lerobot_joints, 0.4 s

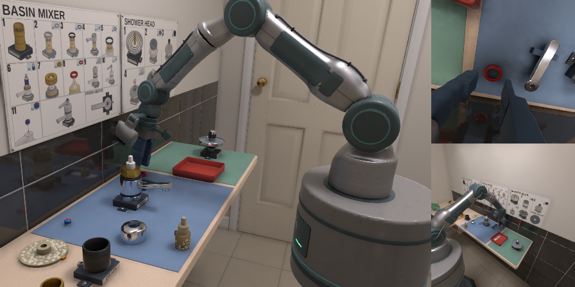R joints 23 50 85 14 36 -18, 663 -232 38, 21 7 -98, 26 96 12, 46. Torso joints 169. Base. Camera 396 845 472, 1 -95 -30, -100 -3 7
{"j1.pos": 23.1, "j2.pos": 50.3, "j3.pos": 85.1, "j4.pos": 14.3, "j5.pos": 35.8, "j6.pos": -18.3, "grip.pos": 51, "t1.pos": 168.6, "forward.pos": 0.0, "left.pos": 0.0, "turn_left.pos": 0.0}

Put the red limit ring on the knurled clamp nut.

{"j1.pos": 23.2, "j2.pos": 52.1, "j3.pos": 85.1, "j4.pos": 15.0, "j5.pos": 33.9, "j6.pos": -19.2, "grip.pos": 51, "t1.pos": 168.7, "forward.pos": 0.0, "left.pos": -0.1, "turn_left.pos": 0.0}
